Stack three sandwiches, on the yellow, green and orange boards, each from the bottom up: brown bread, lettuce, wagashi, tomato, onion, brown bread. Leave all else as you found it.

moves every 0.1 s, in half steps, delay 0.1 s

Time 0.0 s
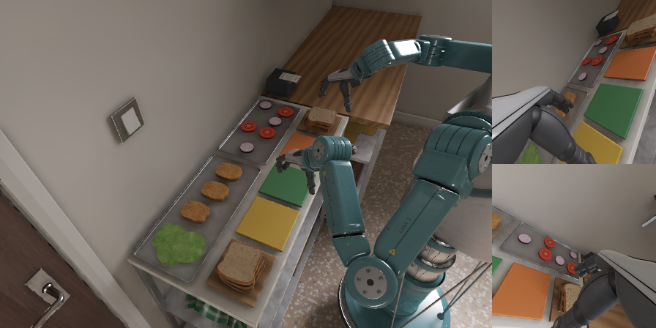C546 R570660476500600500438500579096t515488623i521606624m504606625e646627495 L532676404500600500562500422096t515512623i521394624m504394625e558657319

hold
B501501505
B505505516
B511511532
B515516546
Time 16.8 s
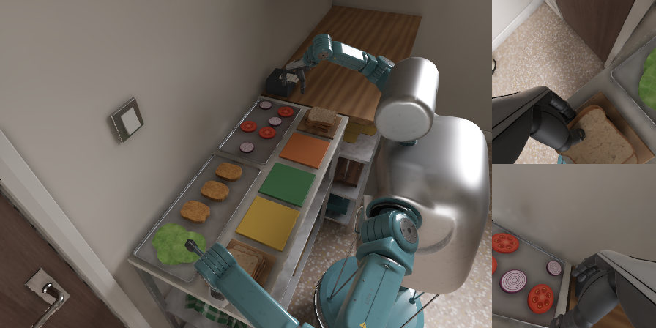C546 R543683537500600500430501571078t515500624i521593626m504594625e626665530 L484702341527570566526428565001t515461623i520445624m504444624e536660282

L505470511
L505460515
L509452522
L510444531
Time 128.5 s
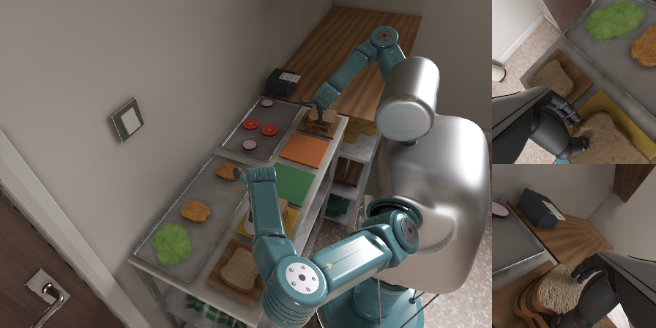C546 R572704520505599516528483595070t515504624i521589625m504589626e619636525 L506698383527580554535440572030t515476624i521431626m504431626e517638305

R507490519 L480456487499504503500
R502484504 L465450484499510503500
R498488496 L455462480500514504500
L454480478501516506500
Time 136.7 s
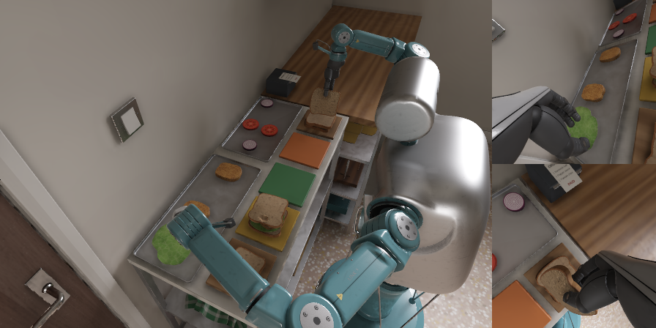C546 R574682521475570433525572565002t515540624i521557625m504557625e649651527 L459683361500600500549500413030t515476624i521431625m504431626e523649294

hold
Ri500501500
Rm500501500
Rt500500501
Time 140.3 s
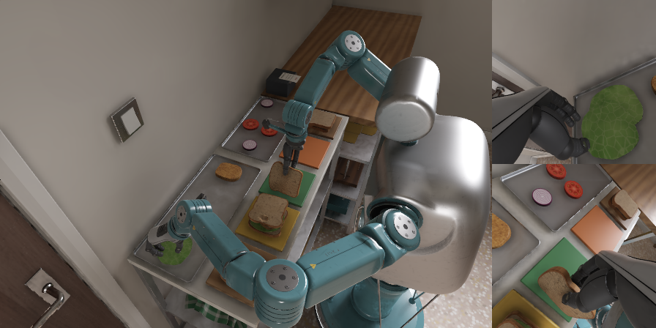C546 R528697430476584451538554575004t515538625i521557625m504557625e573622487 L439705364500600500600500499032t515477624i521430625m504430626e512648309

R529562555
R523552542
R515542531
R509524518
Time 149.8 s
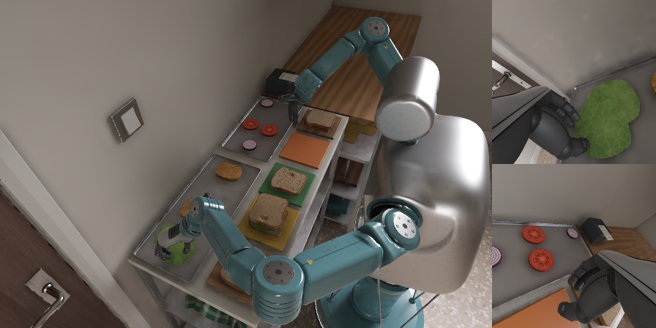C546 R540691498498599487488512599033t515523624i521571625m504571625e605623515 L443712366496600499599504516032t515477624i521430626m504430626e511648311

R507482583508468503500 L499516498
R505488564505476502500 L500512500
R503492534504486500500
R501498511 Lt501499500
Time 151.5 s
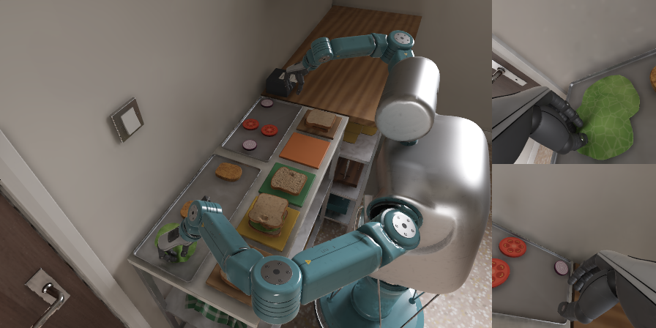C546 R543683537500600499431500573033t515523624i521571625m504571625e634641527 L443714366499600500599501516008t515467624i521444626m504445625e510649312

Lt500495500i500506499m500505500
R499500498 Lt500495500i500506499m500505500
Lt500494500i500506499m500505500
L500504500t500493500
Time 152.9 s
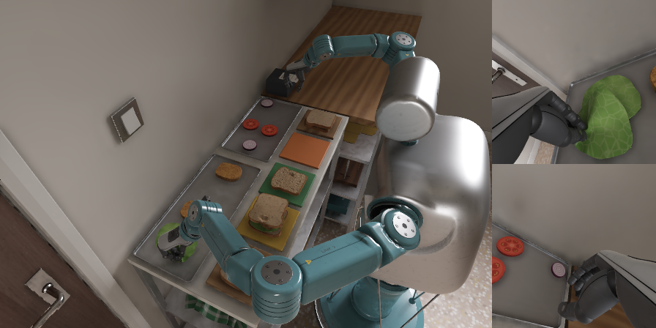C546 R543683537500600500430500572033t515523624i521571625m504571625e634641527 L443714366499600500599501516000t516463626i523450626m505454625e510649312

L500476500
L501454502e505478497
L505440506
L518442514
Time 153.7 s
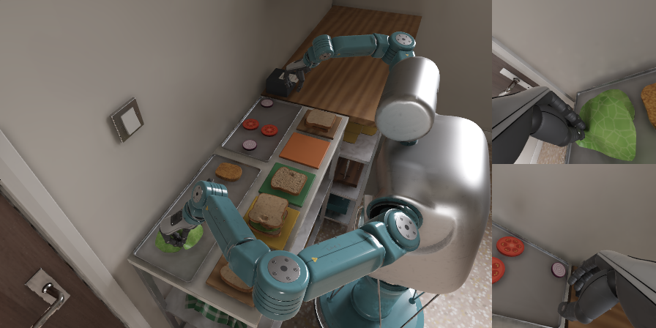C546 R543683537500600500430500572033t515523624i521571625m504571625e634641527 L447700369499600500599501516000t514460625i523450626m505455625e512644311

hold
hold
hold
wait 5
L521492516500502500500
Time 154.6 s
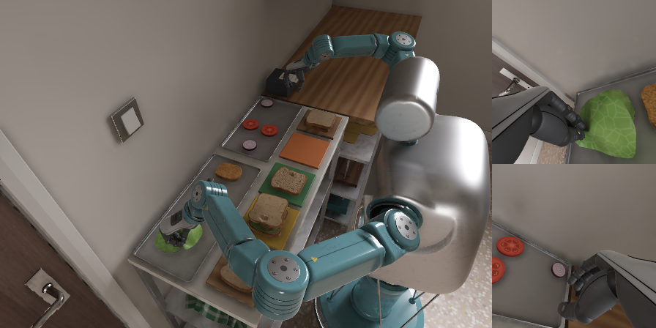C546 R543683537500600500430500572033t515523624i521571625m504571625e634641527 L447700369499600500599501516000t514460625i523450626m505455625e512644311

L543482534500506500500
L565470551500510500500e504476507
L576464561500512500500e503468514
L583462566499516498500
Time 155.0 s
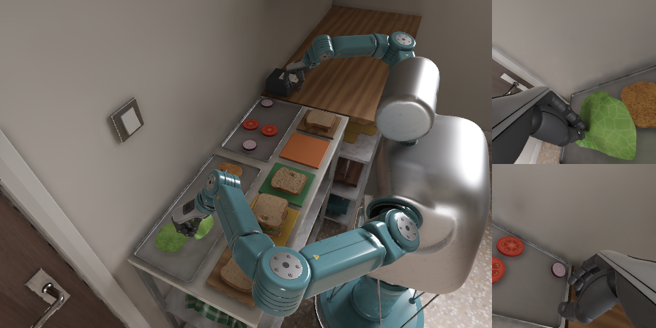C546 R543683537500600500430500572033t515523624i521571625m504571625e634641527 L459695378499600500599501510000t514460625i523450626m505455625e512639313

L587464569501520497500
L588468571501522497500
L588472571500522500500e497468535
L591482572500522500500e496466546
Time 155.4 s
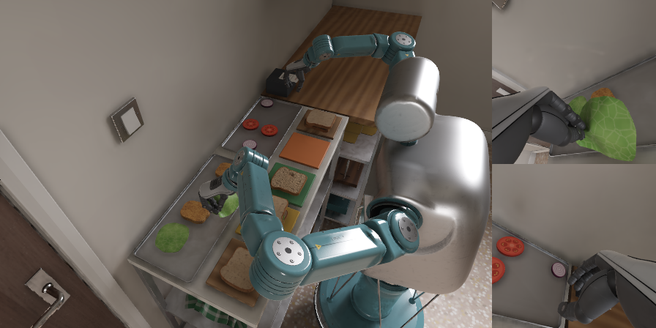C546 R543683537500600500430500572033t515523624i521571625m504571625e634641527 L477688393499600500600501495000t514460625i523450626m505455625e511634319

L592492571499524498500e495470549
L591496573501524497500e493474554
L591498573501524497500e495474563
L591500573499524498500
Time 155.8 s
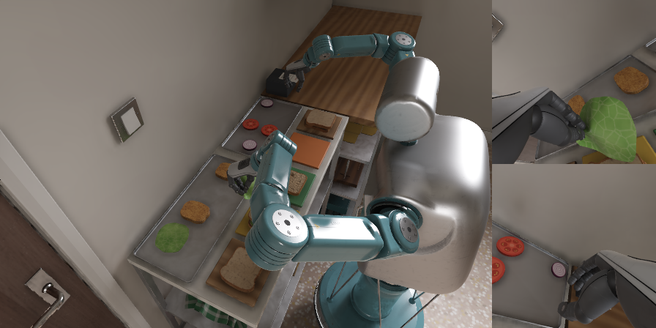C546 R543683537500600500430500572033t515523624i521571625m504571625e634641527 L497686408500600500598500478000t514460625i523450626m505455625e510628330

L591502573500522500500
L591504573502520499500
L590510570502520499500e508480585
L578528560499516498500
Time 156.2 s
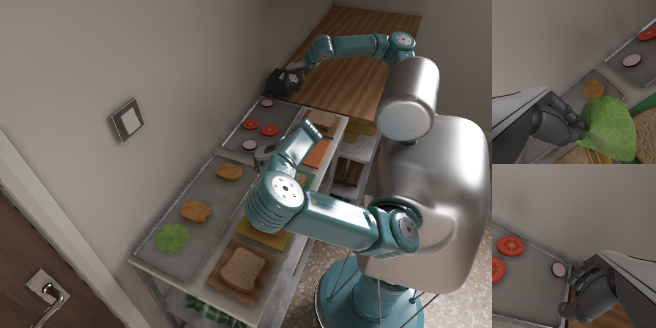C546 R543683537500600500430500572033t515523624i521571625m504571625e634641527 L516687423499600500593501464000t514460625i523450626m505455625e511623348

L561548548499514498500
L538556533
L521550516502506499500
L509528505
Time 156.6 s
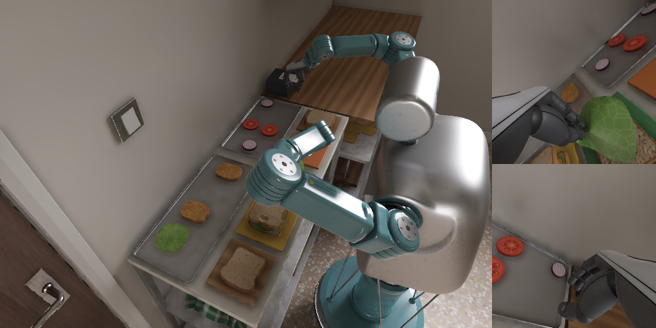C546 R543683537500600500430500572033t515523624i521571625m504571625e634641527 L525697430500600499590500457000t514460625i523450626m505455625e511626361

L503510501
hold
hold
hold
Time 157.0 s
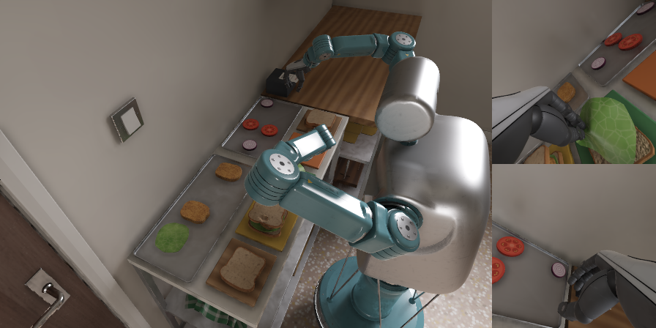C546 R543683537500600500430500572033t515523624i521571625m504571625e634641527 L525699431500600500590500457000t514460625i523450626m505455625e510627361

hold
hold
hold
hold
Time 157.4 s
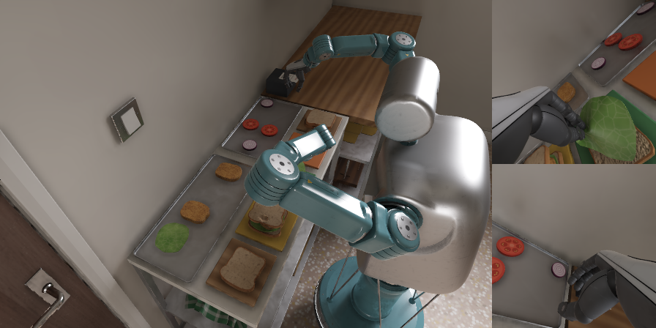C546 R543683537500600500430500572033t515523624i521571625m504571625e634641527 L525699431500600500590500457000t514460625i523450626m505455625e510627361

hold
Lt502492497i498506498m500498500
Lt501513502i500484503m498477504
Lt501540502i501459503m499455504
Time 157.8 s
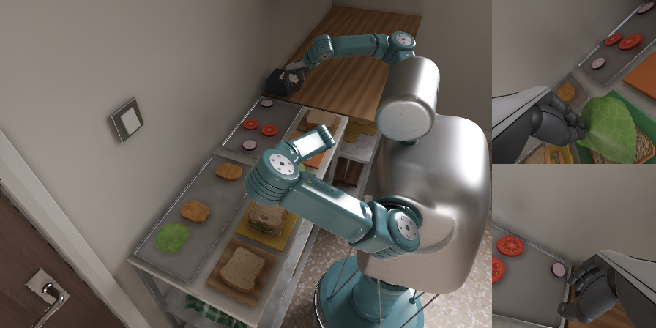C546 R543683537500600500430500572033t515523624i521571625m504571625e634641527 L525699431500600500590500457000t515460624i522449626m505449626e510627361

Lt500549499i501452500m500447499
Lt500539496i498465497
Li498479496m500481496
hold
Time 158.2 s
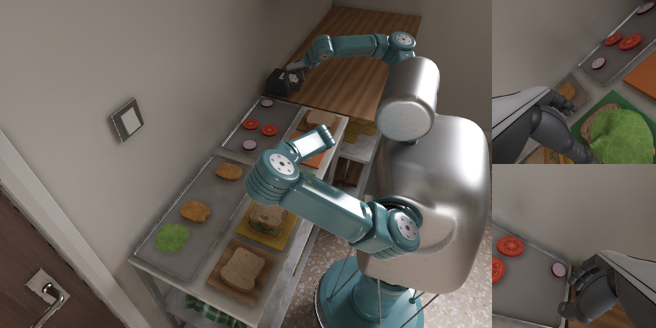C546 R543683537500600500430500572033t515523624i521571625m504571625e634641527 L525699431500600500590500457094t515508624i521401626m504397626e510627361

hold
Lm500499500
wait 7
L500498500
L500494500
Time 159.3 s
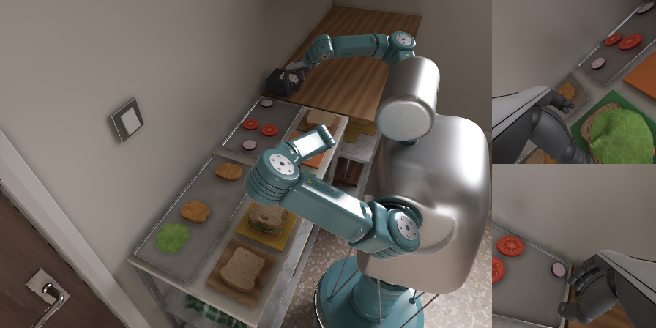C546 R543683537500600500430500572033t515523624i521571625m504571625e634641527 L525699431500600500590500457096t515511623i521396625m504395626e510627361

L492484502
L478468509
L457468517500498500500e504488485
L433486526
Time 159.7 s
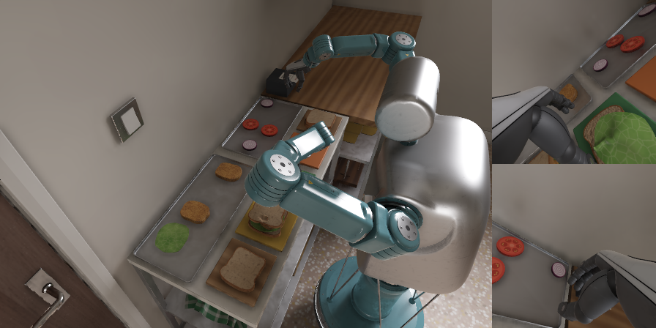C546 R543683537500600500430500572033t515523624i521571625m504571625e634641527 L522694432500600500590500457096t515511623i521396625m504395626e511625359

L416504534500498500500
L408514536500496500500
L408516536
L410518535501496502500e493524517
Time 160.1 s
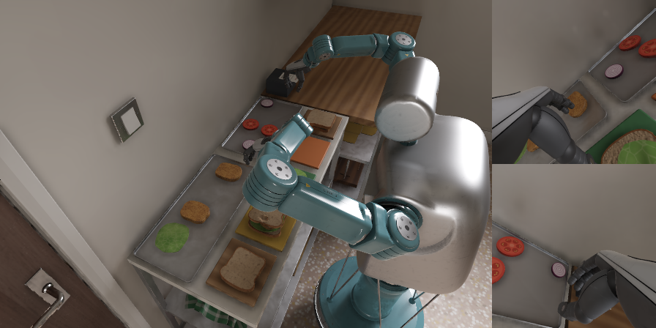C546 R543683537500600500430500572033t515523624i521571625m504571625e634641527 L505695439501600499591499459096t515511623i521396625m504395626e508631359

L411518537e494526523
L409518538501496502500e495530527
L416520534e497528530
L431526527
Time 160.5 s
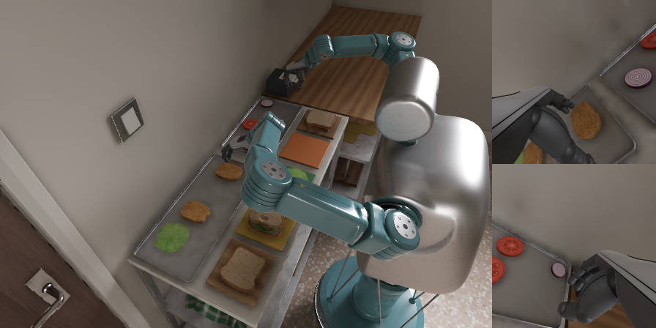C546 R543683537500600500430500572033t515523624i521571625m504571625e634641527 L486699446500600499592499461096t515511623i521396625m504395626e507636365

L452526519
L476516510
hold
hold
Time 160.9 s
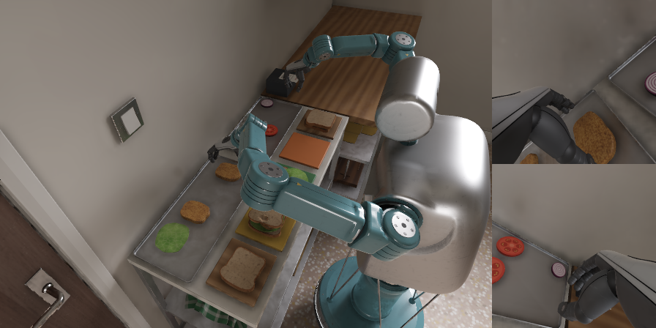C546 R543683537500600500430500572033t515523624i521571625m504571625e634641527 L478703449500600499592500461096t515511623i521396625m504395626e507640368

hold
L501514502500498500500
L499530503500496500500
L499542503502496499500
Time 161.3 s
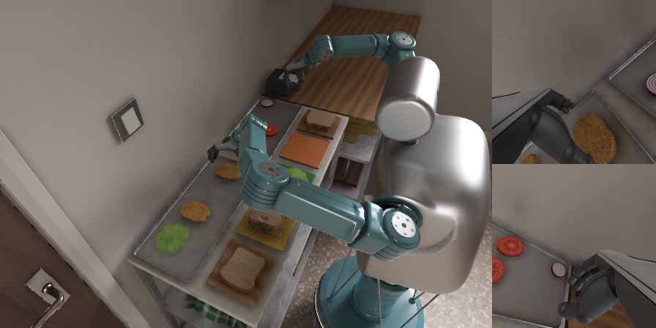C546 R543683537500600500430500572033t515523624i521571625m504571625e634641527 L478704449500600500592500462096t515511623i521396625m504395626e507642368

L498544501500496500500
L500540500
L501528502
L501516502
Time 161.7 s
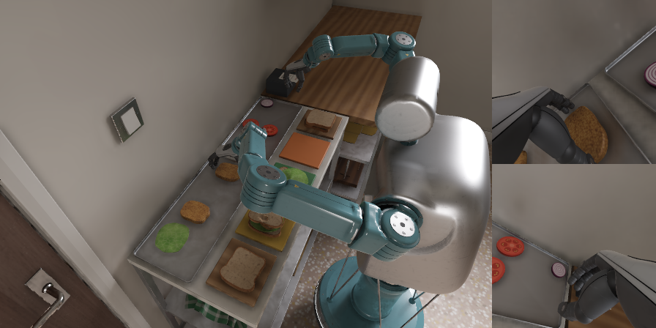C546 R543683537500600500430500572033t515523624i521571625m504571625e634641527 L478713450500600500593500464096t515511623i521396625m504395626e506646370

hold
L500500500
hold
hold
Lt500491502i500507501m500505500
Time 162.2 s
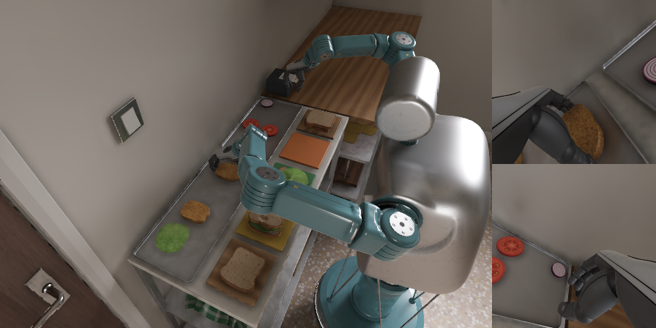C546 R543683537500600500430500572033t515523624i521571625m504571625e634641527 L478714450500600500593500464096t515511623i521396625m504395626e506646370

Lt500491502m500510500
Lt500492501i500506500m500510500
Lt500495500i500505500m500504500
Lt500499500i500505500m500505500
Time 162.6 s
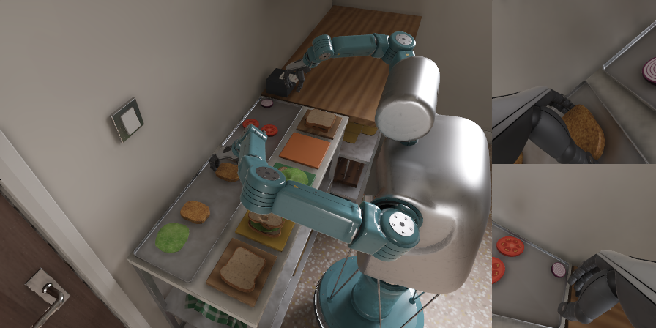C546 R543683537500600500430500572033t515523624i521571625m504571625e634641527 L478714450500600500593500464090t515507624i521402625m504401625e506646370

Lt500494501i500503501m500502500
Lt500492502i500504501m500502500
Lm500502500
L500494500
L500486500
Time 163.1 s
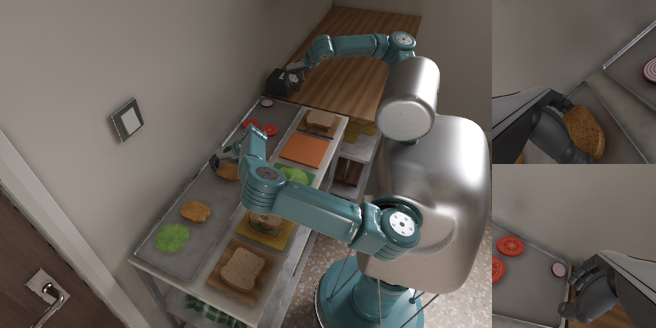C546 R543683537500600500430500572033t515523624i521571625m504571625e634641527 L478714450500600500593500464090t515507624i521403625m504401625e506646370

L502474499e503482496
L506464499e505474491
L515460495e505472491
L530462492e504474489
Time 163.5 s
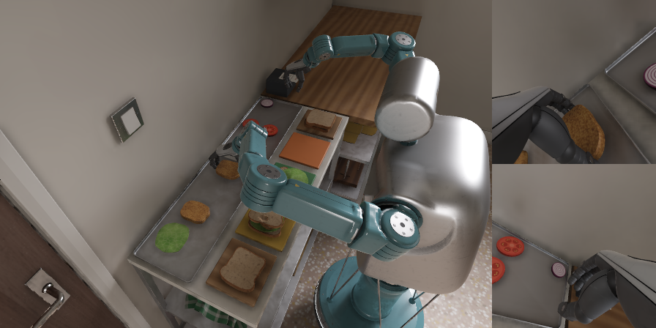C546 R543683537500600500430500572033t515523624i521571625m504571625e634641527 L479708450500600500593500464089t515506624i521403625m504401625e507642369

L530474492e504478489
L515490495
hold
hold
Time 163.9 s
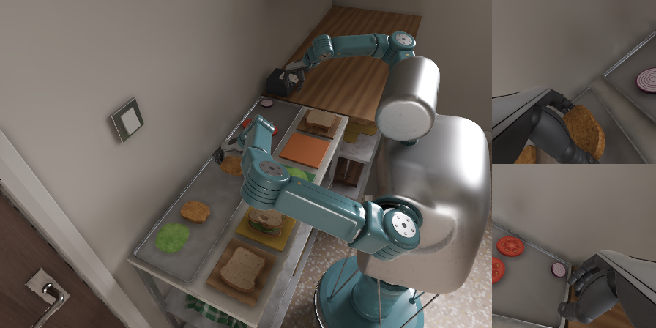C546 R543683537500600500430500572033t515523624i521571625m504571625e634641527 L483704448500600500593500464089t515506624i521403625m504401625e507639367

hold
R487508482499510498500t500497500i500502500m500503500 L524498495
R472516465497522499500t500491500i500508500m500508500 L552496488500502500500
R463520456497530499500t500486500i500513500m500513500 L577496480500504500500
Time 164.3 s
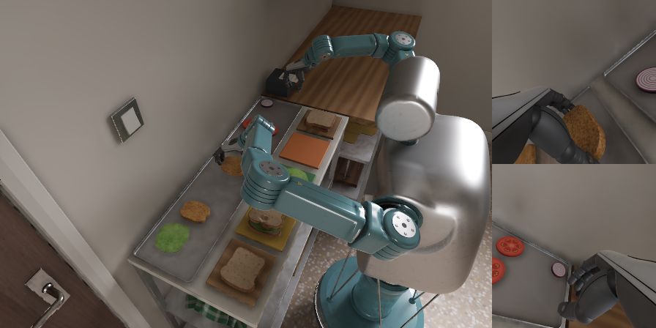C546 R542684535500600499434501575036t515522624i521572625m504572625e629639527 L486704448500600500593500464089t515506624i521403625m504401625e507638366

R464518458497534499500t500483500i500517500m500516500 L591498476500504500500e505474487
R468518462496536500500t500485500i500515500m500514500e433470481 L601496475500506500500e506472495
R472518465496538500500i500509500m500509500 L605496473499506498500e511476504
R473516467496538500500 L607496472499506498500e510480506
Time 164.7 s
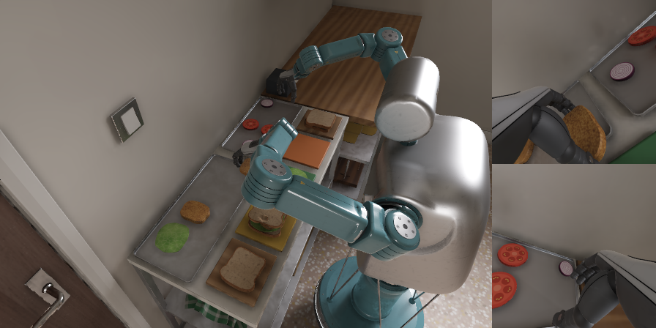C546 R534688526500600497454503589072t515503624i521591625m504590626e616633523 L505703443499600500592501460089t515506624i521403625m504401625e508633365

R473514467496536500500 L605498473499506498500e511482514
R473516468497536499500 L595508476e515486526
R473514468497536499500 L577514480500502500500
R473514468496536500500 L549524487500502500500
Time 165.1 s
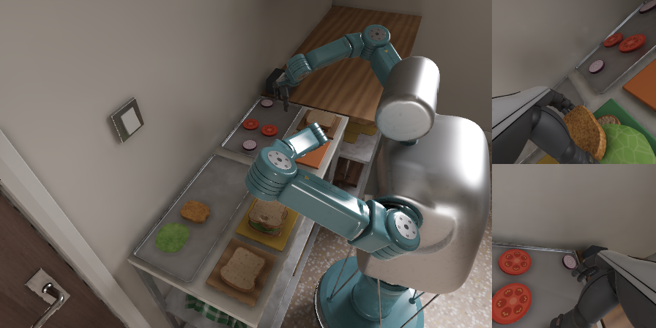C546 R529691519499600495479505598077t515500624i521593625m504592626e603631518 L526704437500600500591500458089t515506624i521403625m504401625e511630370

R473514468496536500500 L522528496
R473516468497536499500 L506522499
R473516468497536499500 L502508499499500498500
R473514467496536500500 L500500500
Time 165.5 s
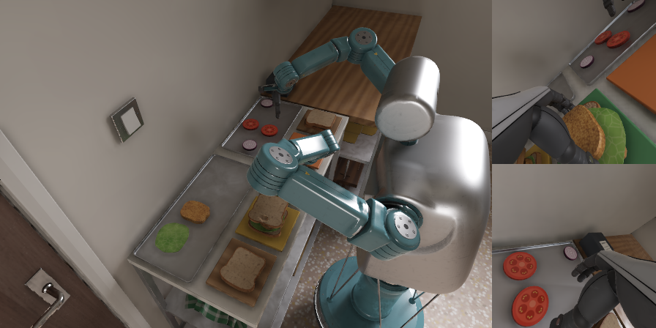C546 R523694513498600492505508600077t515500624i521593625m504592626e590632512 L531708436500600500590500457089t515506624i521403625m504401625e511632372

R470516466496536500500
R468520462495536498500
R466522459497534499500
R466528459497528499500
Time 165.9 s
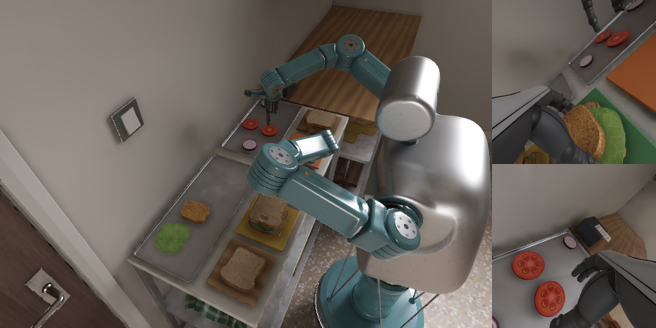C546 R517698505496599489531511594077t515500624i521593625m504592626e578635504 L531708436500600500590500457089t515506624i521403625m504401625e511633372

R472532465497522499500
R483522479498514501500
R494508492
hold
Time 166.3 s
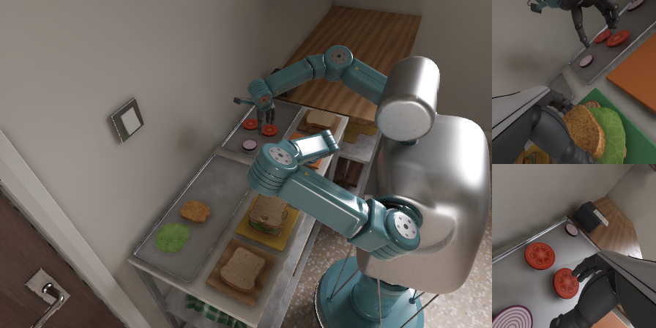C546 R512703499495599489544512589077t515500624i521593625m504592626e573639499 L531708436500600500590500457089t515506624i521403625m504401625e511633372

R500500500500498500500
hold
hold
R501518502500502500500 Lt500495501i500503500m500502500
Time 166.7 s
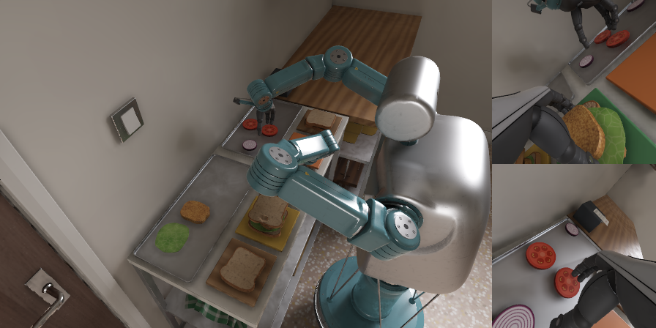C546 R512703499495599489543512589077t515500624i521593625m504592626e573639499 L531708436500600500590500457089t515506624i521403625m504401625e511633372

R499536503500504500500 L500498500t500499500i500498500m500498500
R499542503 L498494501t500504499i500493499m500494500
R500532504 L499484498t500505499i500494500m500494500
R508518512 L493462486500496500500t500505499i500494499m500495500
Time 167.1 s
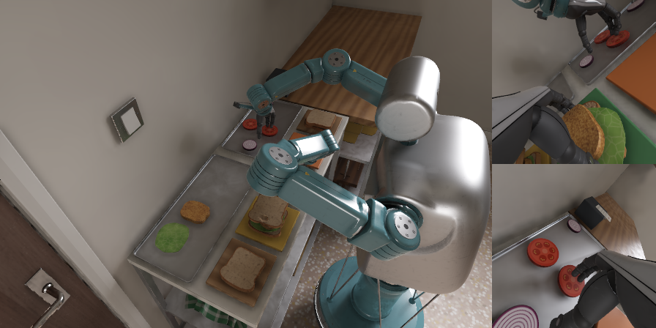C546 R512709499495599489545512588077t515500624i521593625m504592626e572642499 L531708436500600500590500457093t515507624i521400625m504399625e511632372

R514506524 L484442468499490498500i500498500
R522502536m500501500 L469442442501480497500e495466427
R527502547 L457454421502472495500e496470409
R531502554m500502500 L452466410502466495500e492486402
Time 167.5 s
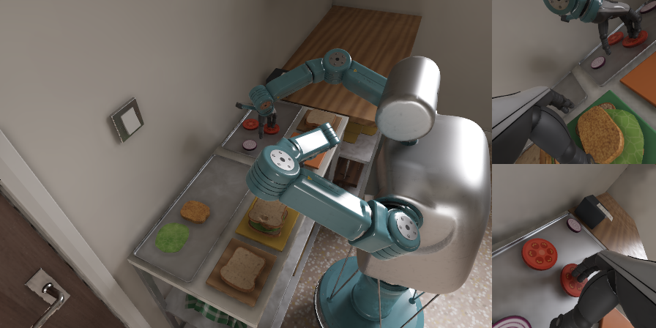C546 R515711505494599489545512589077t515500624i521592625m504592625e576642504 L526697428501600501594499466096t515512623i521395624m504394625e510626357

R532502556 L453474409499462494500e496496409
R533502558 L453484414499460494500e499502416
R533502558 L456488419499460494500e502504421
R533502558 L458490423500462496500e503508425
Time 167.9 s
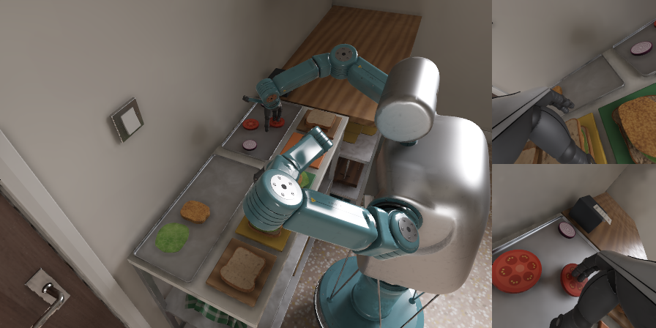C546 R521711516494599489545512589077t515500624i521592625m504592625e583642511 L516692409506600503600494493096t515512623i521395624m504394625e510626339

R533502558 L460492424500462496500e507510428
R532502556i500501500m500502500 L461492425501462493500e511514430
R528502553 L460492426501462493500e513516431
R524502544 L460492426499462494500
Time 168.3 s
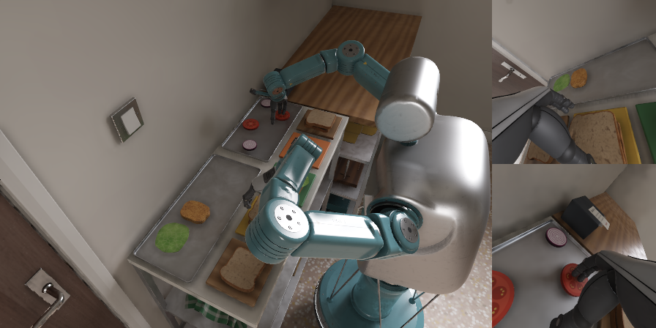C546 R528711528494599489545512589077t515500624i521593625m504593625e590642516 L508690393509599506597490520096t515512623i521395624m504394625e512629323

R518502533 L461492425500462496500
R511496519 L460490424500462496500
R505490511 L458490423500462496500
R509492518507500496500 L456490419501462493500
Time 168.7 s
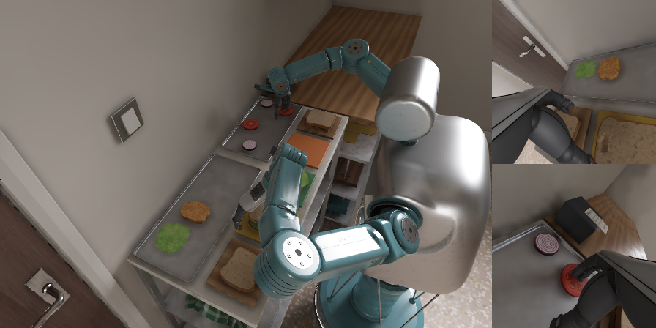C546 R531710534495599489545512589078t515500624i521593626m504594625e594642518 L500688378511599510588485545096t515512623i521395624m504394625e516634310

R518496533513500494500m500499500 L453490414501462493500e528528439
R523500542514500493500 L453490407500462496500e530530443
R522502540514500493500 L452488406500464496500e529532450
R512500525 L454490411500472496500e528528457
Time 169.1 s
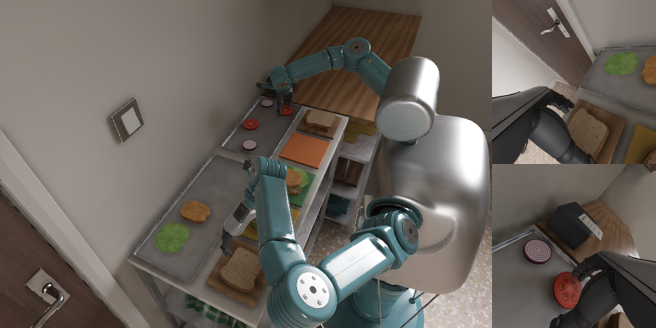C546 R535710541499600497545503589078t515500624i521593626m504593625e595642519 L490686359512598514571481567096t515512623i521395624m504394625e522641298

L461492425499480498500
L476494456498488501500
hold
R500502500 L499500498
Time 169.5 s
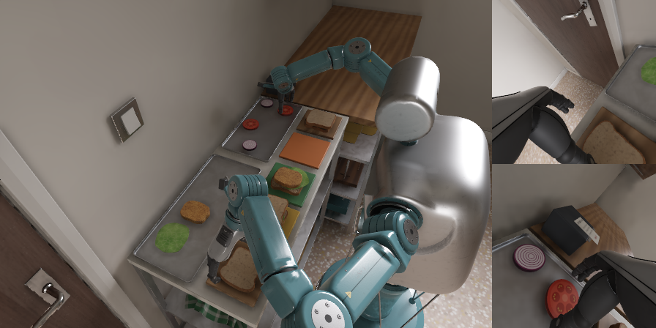C546 R536710543500600500545500589078t515500624i521593626m504593625e595642519 L484684346512598516562480576096t515512623i521395624m504394625e525644293

L500502500500500500500
hold
L501500502
hold
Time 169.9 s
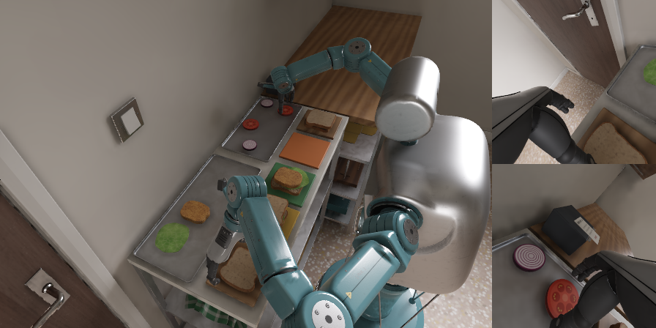C546 R536710543500600500545500589078t515500624i521593626m504593625e595642519 L484685346512598516562480576096t515512623i521395624m504394625e525644293

hold
hold
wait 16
R503508501t500501500i500499500m500499500
R503514501
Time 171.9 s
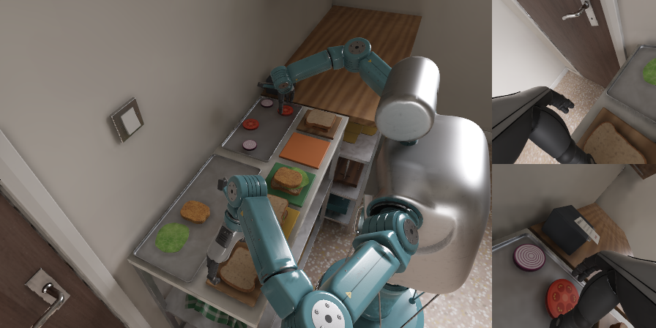C546 R536710543500600500545500589078t515501624i521593626m504593625e595642519 L484685347512598516562480576096t515512623i521395624m504394625e525644293

R503518501
R503518501498498501500e506518508
R502516499
R501510502
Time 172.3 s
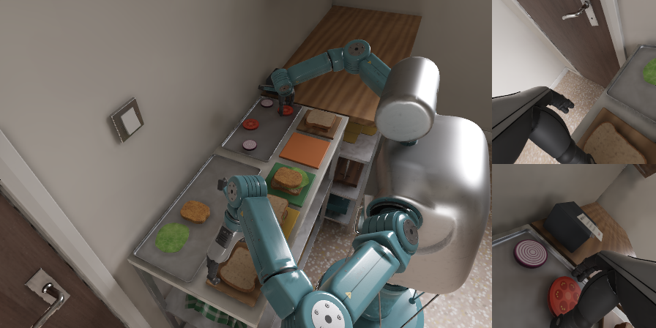C546 R537714543500600499544501590076t515501624i521592625m504593625e596645520 L484685347512598516562480576096t515512623i521395624m504394625e525644293

R500504500
hold
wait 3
Rt500505500i500496500m500495501
R501504502498500501500t500510500i500490500
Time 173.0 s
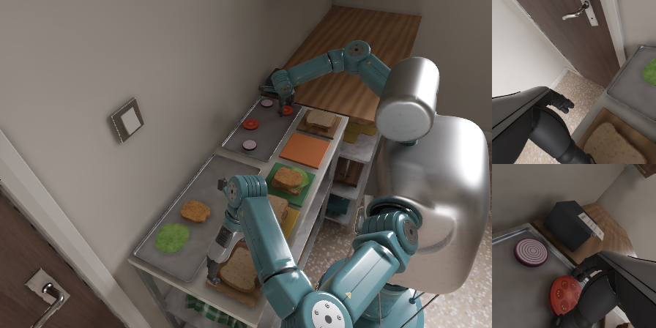C546 R537714543500600500544500590075t515502624i521592625m504592625e596645520 L484685347512598516562480576096t515512623i521395624m504394625e525644293

Rt500505500i500495500m500495500
R500506500496500502500t500505500i500496500m500495500
Ri500495500m500495500
Rt500505500i500495500m500495500
